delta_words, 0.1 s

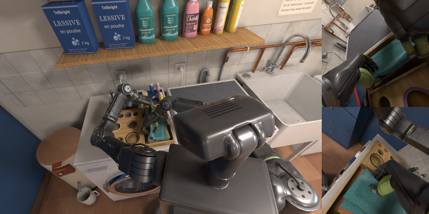R -92 728 513, 0 100 0, -99 0 -17, 25, tips 15 26 125, 21 67 125, 4 67 125, -13 67 122, -27 69 109. L -126 727 669, 0 100 -1, -99 0 -16, 26, tips 15 -26 125, 21 -67 125, 4 -67 126, -12 -67 122, -27 -69 110. Base. Camera 788, -3 72 70, 100 5 0

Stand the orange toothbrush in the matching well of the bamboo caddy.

R left 3 up 7 near 1 open 1t500500500i500500500m500500500r500500500l500500500 L left 3 up 9 near 1 open 3t500501500i500498500m500498500r500498500l500498500 B500500500
